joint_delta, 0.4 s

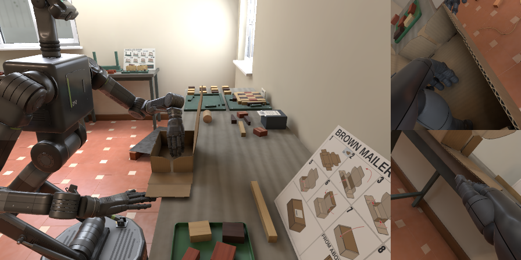R joints -29 19 19 119 74 -47 -58, 314 -276 709, 34 22 -91, 78 48 41, 28, tips 55 104 74, 27 140 101, 4 154 102, -18 144 98, -40 121 87. L joints 42 24 -41 99 67 -81 -44, 442 44 797, 8 0 -100, 0 100 0, 66, tips 14 -7 125, 20 -87 125, 4 -89 125, -13 -89 122, -27 -89 109. Torso joints 252. Base. Camera 556 -932 1304, -2 92 -39, 100 1 -2

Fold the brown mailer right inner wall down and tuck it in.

R563608520507584402525501t500500500i500503496m500500500r500500500l499502497 L492501498493499507491502t501502500i500499500m500500500r500500500l499498499 B500500500
